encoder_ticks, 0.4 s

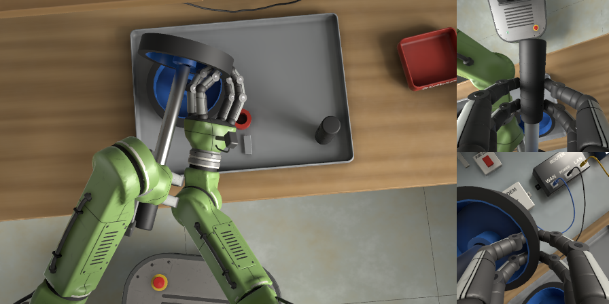R joints -38 -19 37 52 42 60 54, 572 -30 160, 98 -8 17, 3 -83 -56, 6, tips 18 -10 145, 18 13 145, -18 13 145, -18 -10 145. L joints -27 -46 79 84 113 155 41, 346 68 180, 3 0 -100, 17 99 0, 28, tips 19 21 146, 18 -24 146, -18 -23 146, -18 22 146. Torso joints 777. Camera 237 -100 1284, 16 3 -99, 9 -100 -2
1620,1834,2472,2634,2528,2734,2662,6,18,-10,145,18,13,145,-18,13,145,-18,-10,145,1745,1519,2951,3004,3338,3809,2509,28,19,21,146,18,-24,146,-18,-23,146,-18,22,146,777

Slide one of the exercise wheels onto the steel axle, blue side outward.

1607,1823,2474,2642,2530,2747,2655,0,19,24,121,17,-33,109,-19,-33,109,-19,33,112,1744,1518,2950,3008,3338,3807,2511,13,19,-16,125,18,27,113,-18,27,113,-18,-26,113,777
